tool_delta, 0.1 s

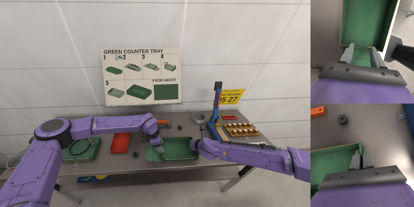R 232 602 396, -2 76 65, 100 0 3, 11. L 31 576 354, 32 95 1, 4 0 -100, 49. Base. Camera 627, 0 60 80, 100 0 0

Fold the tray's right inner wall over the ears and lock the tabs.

R497498507500512500497 L497499508500499500501 B500500500
